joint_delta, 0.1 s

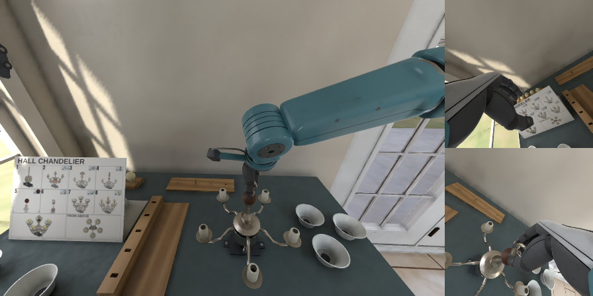R joints 148 30 -121 121 90 -77 109, 482 -150 260, -6 3 -100, 90 -44 -7, 17, tips 16 30 125, 22 62 125, 4 62 125. L joints 151 42 -93 64 96 -99 22, 539 330 549, 0 0 -100, -100 0 0, 50, tips 15 -14 125, 21 -79 125, 4 -80 126. Torso joints 224. Base. Head -11 27. Camera 193 -17 547, 87 -17 -46, -19 -98 0

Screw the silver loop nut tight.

R496407487414612401716485t503518495i498487496m500495498 L501499500498500499499501t500500500i500500500m500500500 T499 B500500500
